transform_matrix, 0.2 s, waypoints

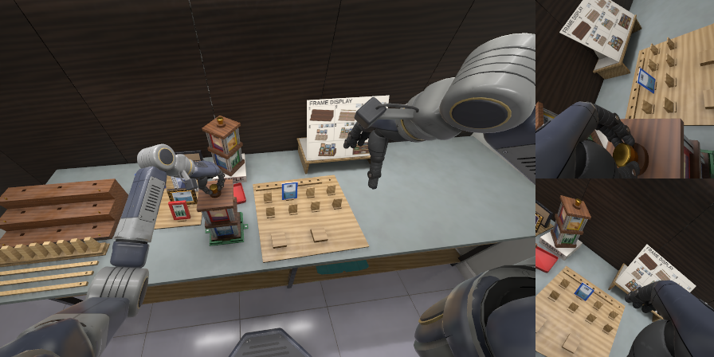R 399 -240 568, 0 0 -100, 100 0 0, 96, tips 15 -12 123, 21 106 124, 4 106 125, -13 107 122, -28 104 102. L 586 123 299, 0 0 -100, -59 80 0, 20, tips 16 -32 123, 24 -65 125, 5 -69 125, -10 -42 56, -22 -42 51. Base. Head -7 48. Camera 111 -11 869, 66 -8 -75, -12 -99 0
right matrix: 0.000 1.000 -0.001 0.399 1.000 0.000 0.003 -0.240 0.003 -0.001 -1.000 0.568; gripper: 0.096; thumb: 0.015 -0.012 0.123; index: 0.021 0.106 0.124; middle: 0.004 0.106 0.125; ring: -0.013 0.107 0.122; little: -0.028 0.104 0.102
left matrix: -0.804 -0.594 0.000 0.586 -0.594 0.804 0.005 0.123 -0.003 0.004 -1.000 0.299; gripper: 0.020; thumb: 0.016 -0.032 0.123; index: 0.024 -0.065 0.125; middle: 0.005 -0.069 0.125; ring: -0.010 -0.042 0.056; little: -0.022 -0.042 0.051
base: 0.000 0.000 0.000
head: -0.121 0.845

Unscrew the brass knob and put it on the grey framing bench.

right matrix: 0.000 1.000 0.000 0.400 1.000 0.000 0.002 -0.240 0.002 0.000 -1.000 0.568
left matrix: -0.439 -0.899 -0.003 0.588 -0.899 0.439 0.005 0.124 -0.003 0.005 -1.000 0.299; gripper: 0.005; thumb: 0.018 -0.062 0.110; index: 0.021 -0.049 0.119; middle: 0.005 -0.052 0.118; ring: -0.010 -0.043 0.055; little: -0.021 -0.041 0.051
